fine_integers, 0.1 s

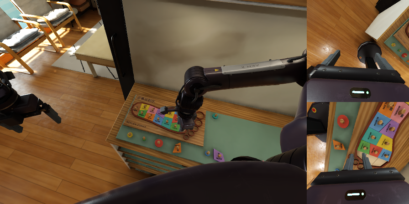R 358 -223 89, 1 0 -100, 99 -16 1, 26. L 435 288 256, 0 0 -100, 0 -100 0, 110. Base. Camera 125 -21 676, 56 -17 -81, -29 -96 0
35846,-22292,8948,23868,20342,89,2559,43485,28784,25554,-31413,4,26,11000,0,0,0

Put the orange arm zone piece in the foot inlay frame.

31773,-20322,8669,23864,20433,28,2559,43477,28787,25553,-31410,3,9,11000,5,-9,-1
